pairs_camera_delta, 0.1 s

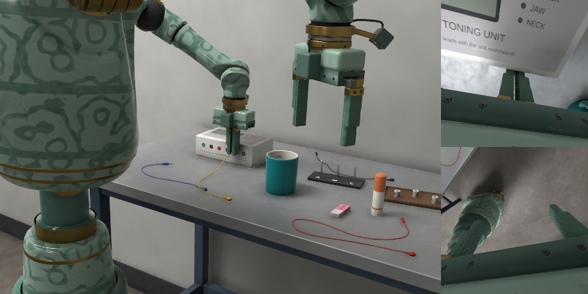R 154 -30 816, -2 96 29, 45 27 -85, 110. L 34 10 1522, -3 96 29, 83 19 -53, 5. Base. Camera 1296, 2 -96 -29

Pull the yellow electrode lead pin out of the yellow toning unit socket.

R: position x=+0 y=+0 z=-1 rotation rx=+0.0 ry=+0.0 rz=-0.1 | L: position x=-9 y=+3 z=-12 rotation rx=-0.1 ry=+0.0 rz=+0.1 grip=-5 | base forward=+0 left=+0 turn_left=+0.0
